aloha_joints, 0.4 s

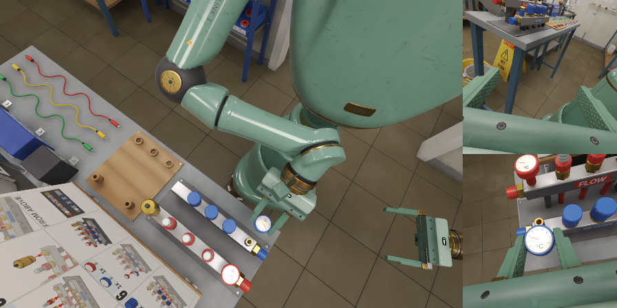R joints 42 27 -87 111 41 -121 -36, 402 -125 131, 64 -24 -73, -35 -94 0, 38. L joints 7 30 -19 57 147 -99 92, 326 215 54, 7 -97 -21, -99 -8 6, 110. Torso joints 489. Base. Camera 485 -210 673, -38 -5 -92, -26 96 6
[0.119, 0.530, -0.336, 1.002, 2.568, -1.720, 1.610, 1.00, 0.727, 0.473, -1.519, 1.933, 0.708, -2.104, -0.631, 0.34, 0.489, 0.000, 0.000, 0.000]

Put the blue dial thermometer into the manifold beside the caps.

[0.117, 0.530, -0.336, 1.004, 2.567, -1.720, 1.610, 1.00, 0.803, 0.485, -1.529, 1.823, 0.674, -1.932, -0.726, 0.25, 0.489, 0.000, 0.000, 0.000]
